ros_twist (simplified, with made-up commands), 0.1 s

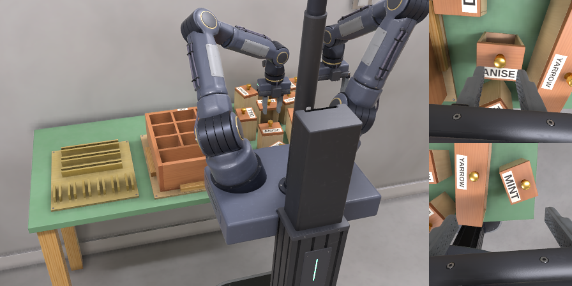R 319 -257 245, 0 0 -100, 1 -100 0, 110. L 388 -85 168, 0 0 -100, -9 -100 0, 40. Base. Camera -1039 509 1147, 78 -21 -59, -26 -97 0

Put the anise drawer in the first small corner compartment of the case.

right_twist: {linear: {x: 0.000, y: 0.000, z: 0.000}, angular: {x: 0.00, y: 0.00, z: 0.00}}
right_gripper: {position: 0.110}
left_twist: {linear: {x: -0.001, y: 0.007, z: -0.097}, angular: {x: 0.00, y: 0.00, z: 0.00}}
left_gripper: {position: 0.040}
cmd_vel: {linear: {x: 0.000, y: 0.000}, angular: {z: 0.00}}
